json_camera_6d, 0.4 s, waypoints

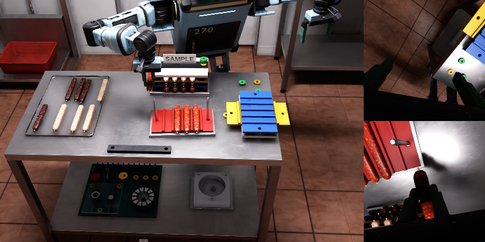R -137 -161 1721, 3 72 70, -100 1 3, 23. L 562 -354 1712, 3 73 68, -96 22 -19, 110. Base. Camera 1228, -3 -73 -69
{"right": {"position": [-0.137, -0.161, 1.721], "rotation": [-0.015, 0.696, -0.718, -1.000, 0.007, 0.029], "gripper": 0.023}, "left": {"position": [0.562, -0.354, 1.712], "rotation": [0.286, 0.646, -0.707, -0.958, 0.218, -0.188], "gripper": 0.110}, "base": [0.000, 0.000, 0.000]}

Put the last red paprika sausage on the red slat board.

{"right": {"position": [-0.061, -0.082, 1.694], "rotation": [-0.056, 0.692, -0.720, -0.998, -0.017, 0.061], "gripper": 0.021}, "left": {"position": [0.562, -0.353, 1.712], "rotation": [0.286, 0.647, -0.707, -0.958, 0.217, -0.189], "gripper": 0.110}, "base": [0.000, 0.000, 0.000]}
